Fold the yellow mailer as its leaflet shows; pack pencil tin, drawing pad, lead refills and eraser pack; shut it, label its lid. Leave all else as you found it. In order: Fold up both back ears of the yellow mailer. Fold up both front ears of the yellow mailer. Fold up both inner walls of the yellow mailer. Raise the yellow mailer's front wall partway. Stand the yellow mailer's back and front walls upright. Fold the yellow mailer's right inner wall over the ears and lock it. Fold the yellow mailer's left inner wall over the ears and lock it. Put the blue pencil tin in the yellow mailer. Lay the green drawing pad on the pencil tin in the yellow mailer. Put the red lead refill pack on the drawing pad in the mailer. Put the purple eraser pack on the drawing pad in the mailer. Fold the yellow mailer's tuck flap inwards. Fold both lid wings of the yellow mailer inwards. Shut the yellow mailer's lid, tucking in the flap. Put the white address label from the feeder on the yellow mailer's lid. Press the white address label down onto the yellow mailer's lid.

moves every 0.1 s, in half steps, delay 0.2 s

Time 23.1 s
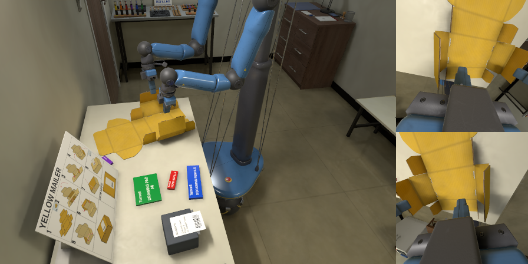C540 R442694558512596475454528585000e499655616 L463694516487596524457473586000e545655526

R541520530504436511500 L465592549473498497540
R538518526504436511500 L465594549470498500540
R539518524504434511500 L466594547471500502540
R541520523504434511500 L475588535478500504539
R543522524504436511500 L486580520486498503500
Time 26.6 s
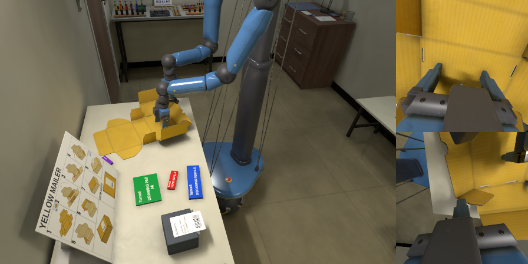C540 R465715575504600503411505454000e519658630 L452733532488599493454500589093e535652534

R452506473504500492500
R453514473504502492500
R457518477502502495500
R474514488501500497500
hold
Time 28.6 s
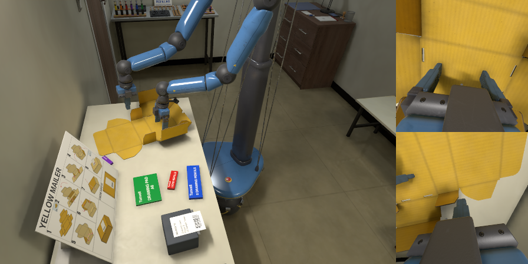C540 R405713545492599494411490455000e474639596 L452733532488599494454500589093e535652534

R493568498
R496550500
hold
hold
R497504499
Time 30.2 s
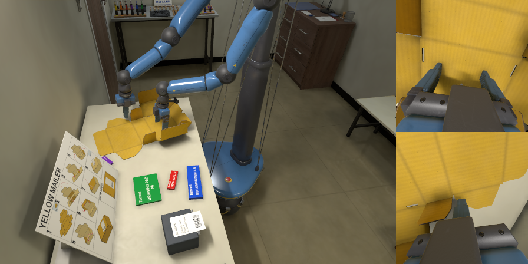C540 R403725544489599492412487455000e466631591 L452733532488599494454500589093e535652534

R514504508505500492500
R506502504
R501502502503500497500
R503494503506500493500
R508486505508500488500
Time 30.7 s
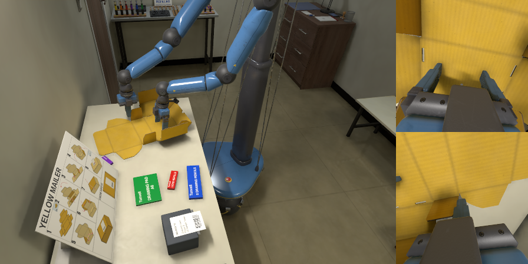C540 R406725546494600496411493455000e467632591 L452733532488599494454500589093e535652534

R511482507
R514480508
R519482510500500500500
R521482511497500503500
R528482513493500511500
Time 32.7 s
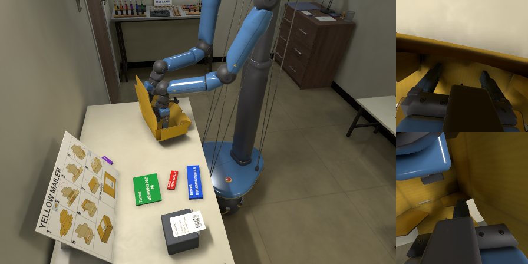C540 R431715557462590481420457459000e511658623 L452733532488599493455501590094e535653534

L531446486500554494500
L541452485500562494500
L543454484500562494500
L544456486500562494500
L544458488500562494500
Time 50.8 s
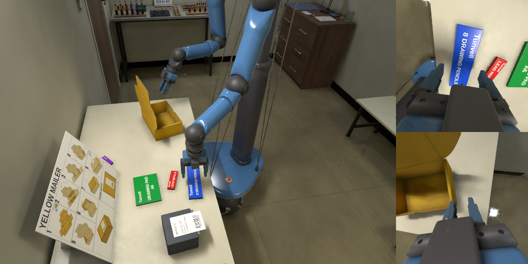C540 R451705577457587478455500589030e534656645 L498723438500600500400500491084e545650502

L500502500
L500514500
L499526503500502500500
L500532504
L500532504
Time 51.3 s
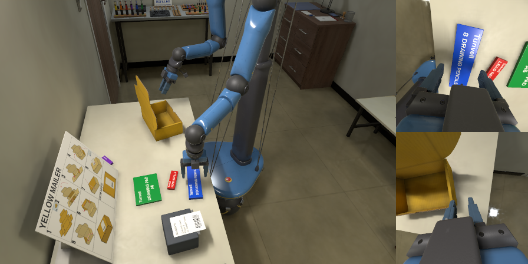C540 R451705577457587478455500589030e534656645 L499725438500600500400500491084e544649502

L501528502
L500522500
L500512500
hold
hold
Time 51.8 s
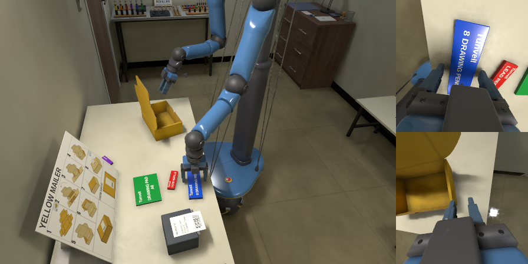C540 R451705577457587478455500589030e534656645 L498733439500600500400500492084e543649500

L500500500500500500471
hold
hold
hold
hold
hold
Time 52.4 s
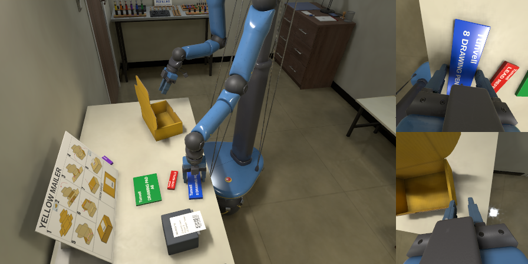C540 R451705577457587478455500589030e534656645 L498733439500600500400500492062e543648500

L501496502
L500488500500500500497
L500474500
L500454500
L500444500
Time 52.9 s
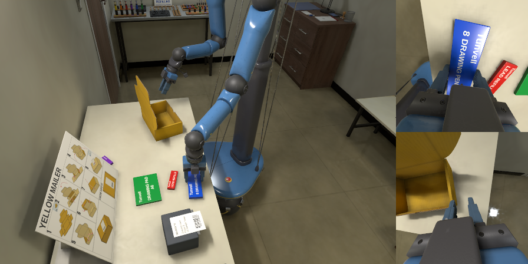C540 R451705577457587478455500589030e534656645 L498731439500600500400500492057e543649500

L503462501
hold
L500498500
hold
L497496499
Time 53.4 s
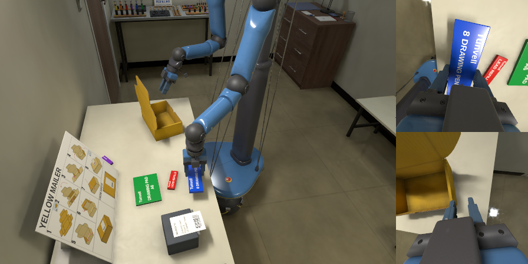C540 R451705577457587478455500589030e534656645 L499723439500600500400500492057e545650503

L499482503
L494468513500498500500
L476468550500492500500
L456474589501488502500
L451478610499488503500
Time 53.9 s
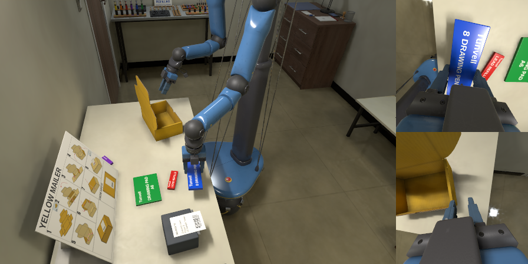C540 R451705577457587478455500589030e534656645 L497718441500600500400500490057e545651504

L453480614501488502500
L457482612501488502500
L458484612501488502500
L462486615501488502500
L462486615501488502500
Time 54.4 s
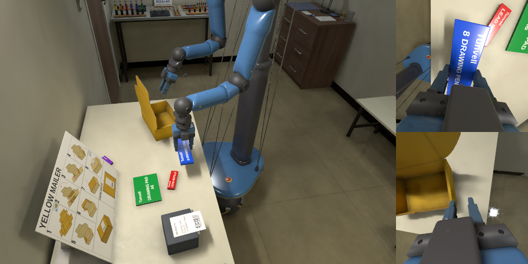C540 R451705577457587478455500589030e534656645 L485712472499600499402498478057e549655519

L462486615503488501500
L460488615502488499500
L457490614502490499500
L452490612502490499500
L447492609502490499500
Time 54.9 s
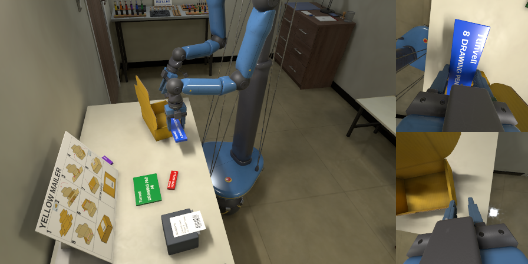C540 R451705577457587478455500589030e534656645 L475709503499600499405498467057e552657528

L439496606502490499500
L429498601502488499500
L427500589502488499500
L451506557502492499500
L480512520502496499500
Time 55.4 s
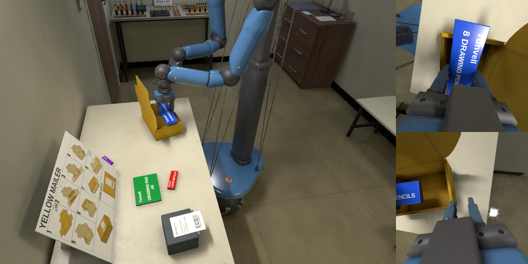C540 R451705577457587478455500589030e534656645 L459708532500600499409500458057e541654533

R502500499 L494508502
hold
hold
L500500500
L499506503
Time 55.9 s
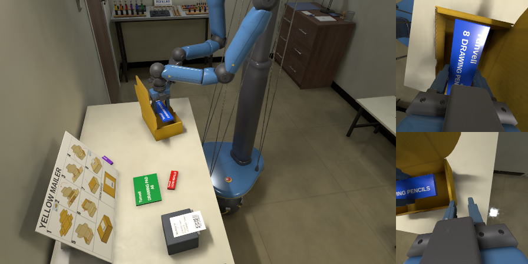C540 R451705577457587478455500589030e534656645 L454710537500600500411500455057e534652535

L496532508
L494558513
L495572510
L499574503
L500564500
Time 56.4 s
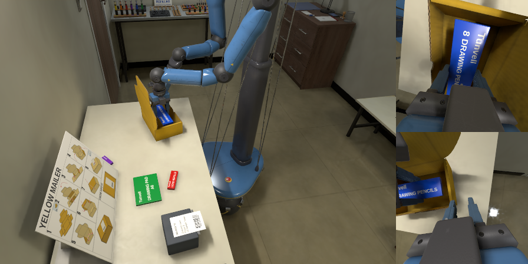C540 R451705577457587478455500589030e534656645 L453719539501600500411501455057e533651535

L500550500
L501528502
L500508500501498502512
L500498500
L502498499500500500500
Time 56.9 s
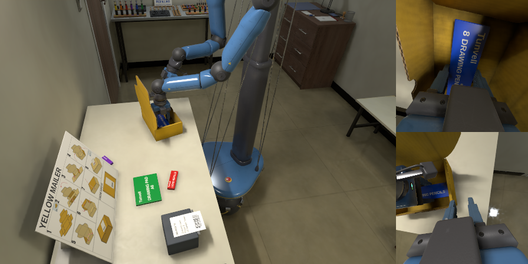C540 R451705577457587478455500589030e534656645 L453732539500600500411500455058e529650535

hold
L500500500
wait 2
L500450500
L500404500
L504402499500504500500
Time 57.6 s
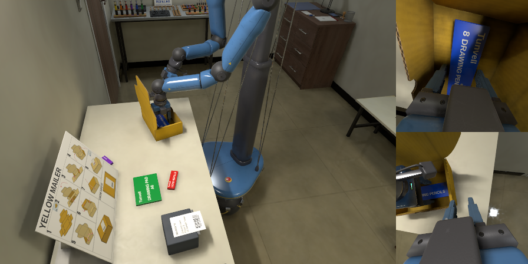C540 R451705577457587478455500589030e534656645 L453732539500600500411500455069e530650535

L510422492500512500480
L531452469498534501500
R504500492502500499520 L554476444496554501500
R522500456505498492500 L566490424496562501500
R542500418509496484500 L567494411496562501500
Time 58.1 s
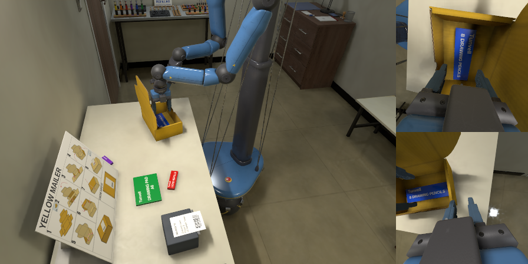C540 R451705577457587478455500589030e534656645 L456711536499600500406499467066e537653534

R550500400511496479500 L562500404496562501500
R553500397512496476500 L554504399496562501500
R554500399515494473500 L544510396497564499500
R553500401518494468500 L535512393497564497500
R553498401520492463500 L520516394499562496500
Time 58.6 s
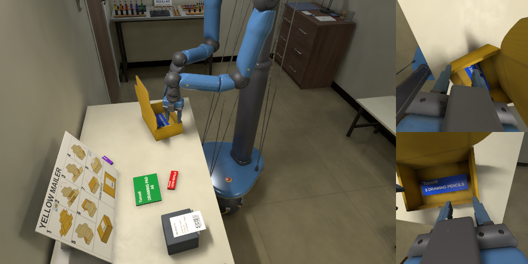C540 R461705556471594484452500588050e520658633 L473710512496600499403496525049e553657530

R550496406521492464500 L506518395500562494500
R530496442513496478500 L490516399500562494500
R510498481 L482514413500558496500
L487506449499536498500
R500498504499500498500
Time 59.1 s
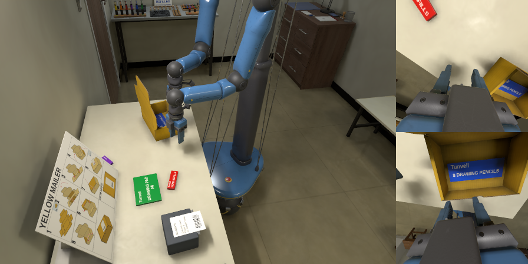C540 R474705532499600500447499585050e507654605 L476714483499600500434499575049e547655522

hold
R501498502
hold
hold
B501503499
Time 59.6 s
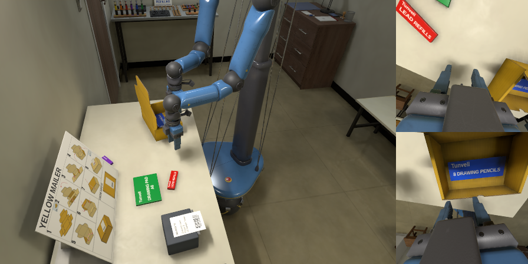C540 R474705532500600500447500585050e507654604 L475715477500600500447500585049e543654518

B502509497
B504517493
B506526490
B508534487
B510542484
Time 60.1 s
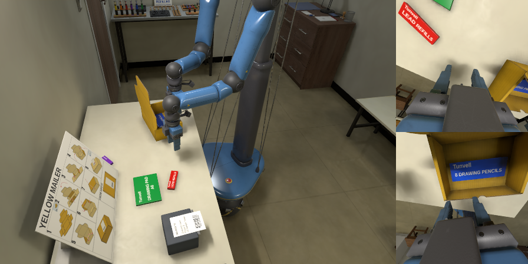C540 R474705530500600500448500585050e508654601 L474715475500600500448500585049e543654515

B512548481
B514554478
B515558476
B516561475
B516563475
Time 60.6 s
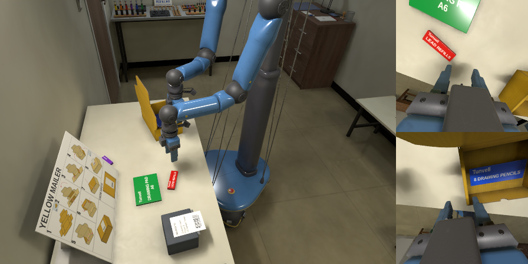C540 R476705511500600500454500589050e514654580 L472715456500600500454500589049e543654492

B517564474
B517564474
B517564474
B515562475
B514557477
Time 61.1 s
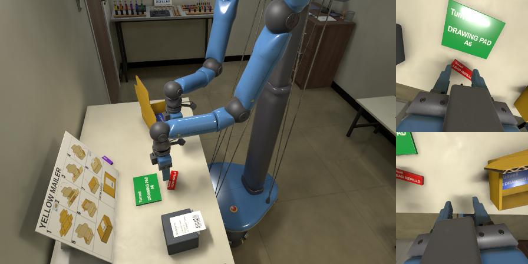C540 R475705484500600500463500593050e520654549 L466715429500600500463500593049e541654459

B513552479
B512547481
B510540484
B508532487
B506525490
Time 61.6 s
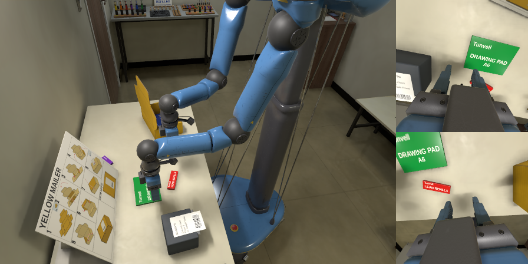C540 R473705460500600500471500596050e523654522 L459715406500600500471500596049e536654429

B504517493
B502508497
hold
hold
hold
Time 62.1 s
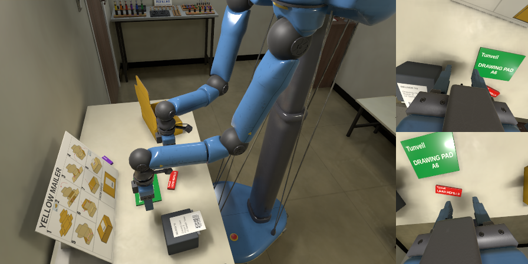C540 R471705451500600501474500597050e524654511 L456715397500600500474500597049e533654418

L500500500
hold
hold
hold
hold
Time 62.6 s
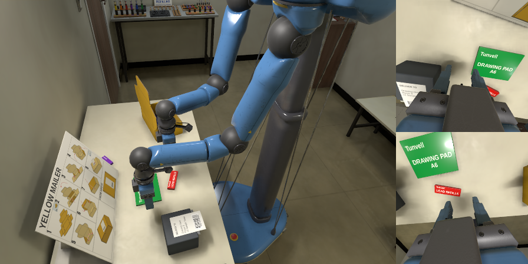C540 R471705452500600500474500597050e524654511 L456715398500600500474500597049e533654418

hold
R461518510 L500514511
R421536517 L499530515
R407544520 L500538511
R404544519 L500536504
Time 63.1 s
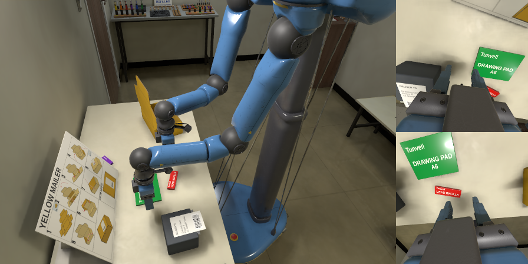C540 R468707452500600500474500597050e522654510 L456716399500600500474500597049e533654418

R407544520 L501522502
R415542519
R447538511
R480530503
R496518501499500503500
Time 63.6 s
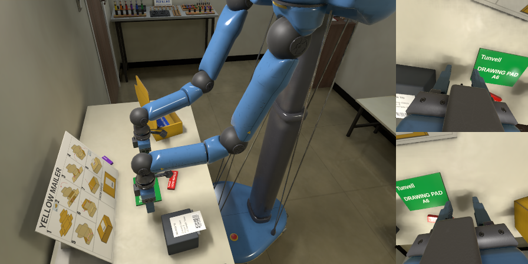C540 R443719458501600500474500597050e506646505 L456724400500600500474500597049e533654419

hold
hold
hold
hold
hold
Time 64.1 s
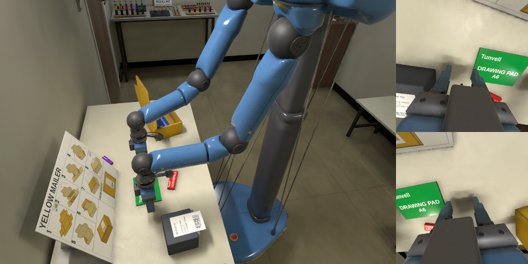C540 R440724459500600500474500597050e503645504 L456723400500600500474500597049e533654419

hold
R501498502 L501498502
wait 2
L500500500
hold
R500506496 L499506496
R501518487 L497520493
R500528483 L496530491
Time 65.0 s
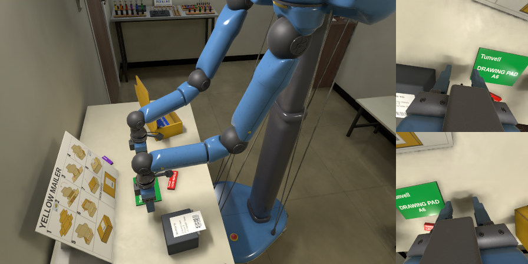C540 R440723459500600500474500597050e503645504 L456723401500600500474500597049e533654419

R501532485 L496532491
R500530487 L497530493
R500530494 L499528498
R500520496 L500520504
R504508492 L499508509
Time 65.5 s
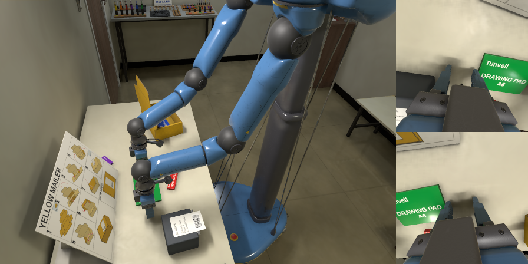C540 R440731455500600500474500597050e499641499 L455731398500600500474500597049e530653417

R504500488 L496500512
R506500487 L497498514
R502498489 L497500510
L498500507
R502496493 L498496507
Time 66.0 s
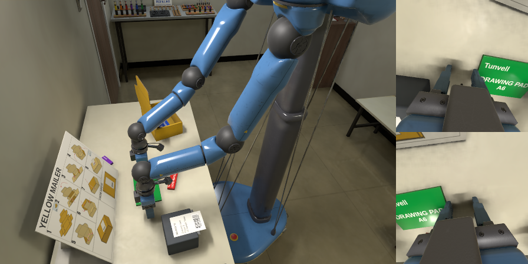C540 R440734453500600500474500597048e497638496 L454734400500600500474500597048e529652418

R502488493 L498488507
R501476491 L498476507
R501462491 L498464507
R504456492 L498458507
R504454492 L499458509
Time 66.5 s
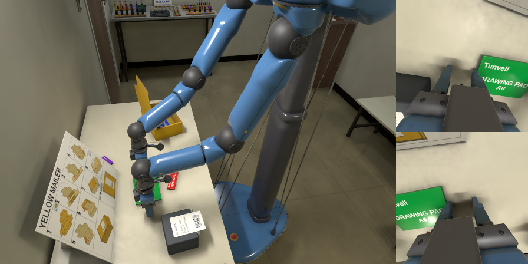C540 R440731453500600501474499597048e498639497 L454731400500600499474501597048e530653418

R504464492 L501466508
hold
hold
hold
hold
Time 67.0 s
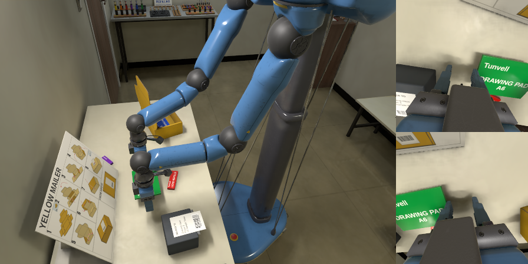C540 R441723453499600501474499597048e502642500 L455722401500600499474501597048e532653419

R502496493
R511494496 L508496510
R544492505 L539492519503502501500
R577488518497502499500 L570488534
R594484533 L586486547503502501500
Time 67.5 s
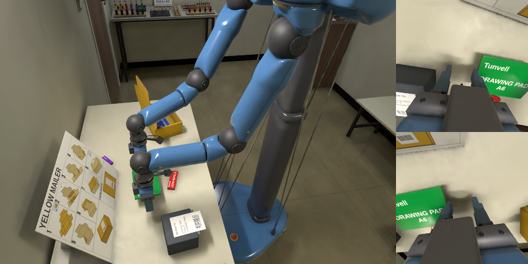C540 R441722453500600501474499597048e502643500 L455722401500600499474501597048e532654419

R592480547 L586482560
R584480558 L580480572
R570480568 L569480583
R554480576497498499500 L555482590
R542480583 L543482597504498500500
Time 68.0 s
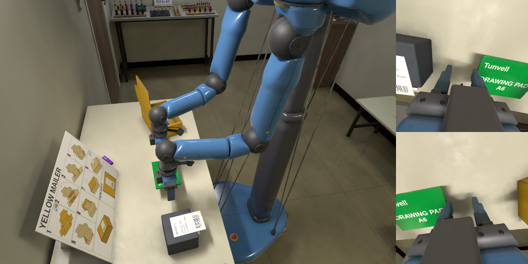C540 R464719465499600501475499597048e524655516 L477718412500600498475501597048e555658425

R531480589497498499500 L532482603
R519480591497496499500 L524482609504498500500
R507482593497494499500 L513482610504496500500
R497484595497494499500 L501482611504496500500
R487486597497494499500 L493484612504494500500
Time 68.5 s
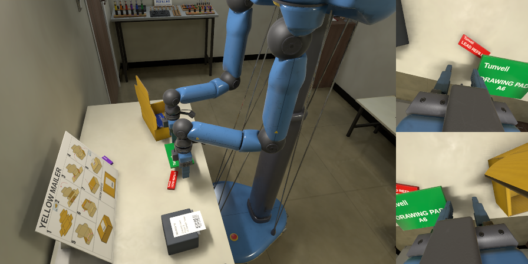C540 R474714489500600501473499596048e542658531 L488714437500600498473502596048e567658424

R480488595499494498500 L486488612504494500500
R473490593500494500500 L477490611504494500500
R466492592498494501500 L471490611505494502500
R459494590497492499500 L467490611505494502500
R454496590499492498500 L463492608504494500500
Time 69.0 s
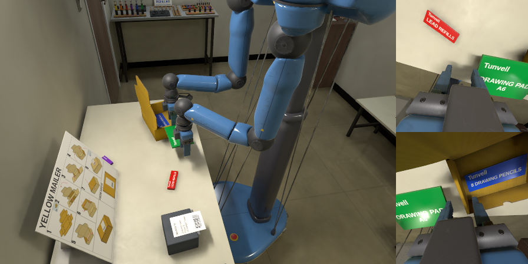C540 R470710517500600501468499595048e548658533 L487711466501600498467502594048e556658428

R451498587499492498500 L456494606504494500500
R446500584499492498500 L451496604505492502500
R443500581498492501500 L448498601505492502500
R440502578498492501500 L447498597505492502500
R437504577499492498500 L444500596505492502500
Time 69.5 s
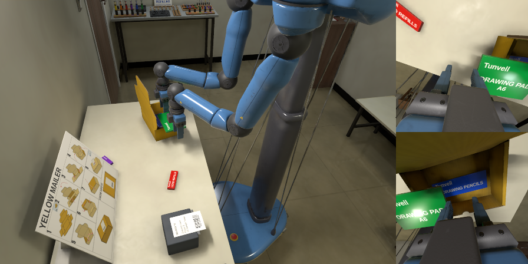C540 R456710542500600501461499592048e535658532 L478710493501600498460502592048e539654443

R445504565499494498500 L448500584503494503500
R470502535 L468496551
L488494519
R506498493 L498494507505500502500
hold
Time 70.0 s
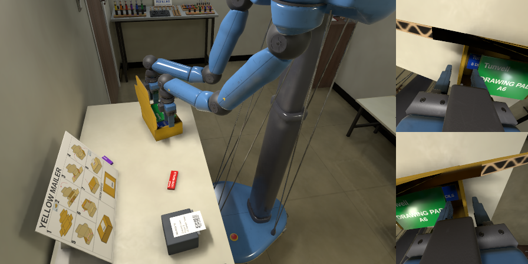C540 R441711561500600501455499589048e519655538 L466711513501600498455502589048e524643460

R506500493497498499500
hold
R503502497497500499500
hold
hold
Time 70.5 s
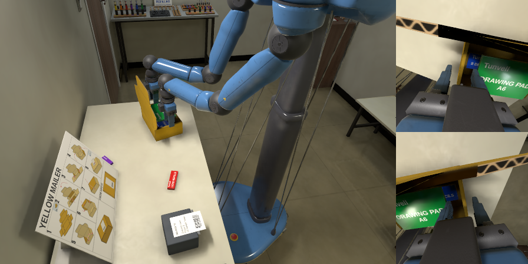C540 R442710561499600501454499589048e519655538 L466711513501600499455501589048e524643460

hold
R505526492 L496522506
R504556492 L496550506
R502568495 L494562507
R502566495 L494562507
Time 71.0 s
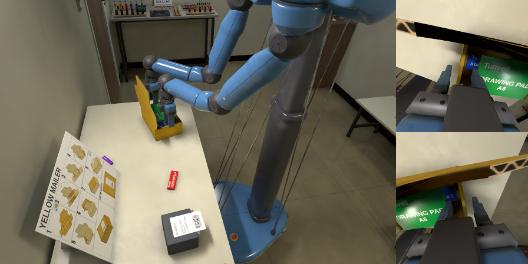C540 R441713561499600501455499589048e519655538 L466714513501600499455501589048e524643460

R504558494 L494552507
R506544493 L496538506
R506524493 L496518506
R505508496 L498502505
R503502501 L500500500
